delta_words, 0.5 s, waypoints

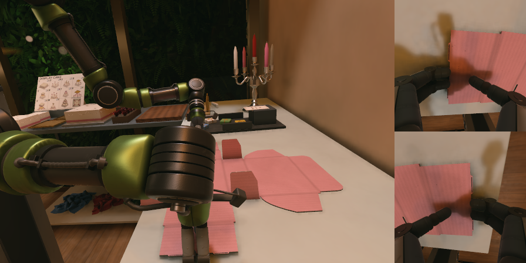R -24 322 314, 0 99 13, -2 13 -99, 30, tips 0 -23 129, 12 24 131, -12 24 132. L -17 321 813, 0 99 -13, -2 -13 -99, 30, tips 0 23 129, 12 -24 131, -12 -24 131. Base. Camera 331, -3 31 95, 100 8 0

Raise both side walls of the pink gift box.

R up 37 away 18 tipnear 8 close 14t500500500i500496498m500496499 L left 1 up 36 near 19 tipaway 8 close 13t500500500i500502500m500502500 B500501500
